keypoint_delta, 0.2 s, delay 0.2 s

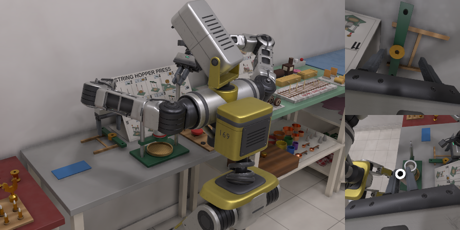R 36 541 1504, -45 67 -59, -80 0 60, 16. L -258 795 1553, 0 100 0, -79 0 -62, 83. Base. Camera 854, 1 42 91, 100 -3 0

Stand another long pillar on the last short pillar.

R500509500488500511514500491 L500500500 B500500500
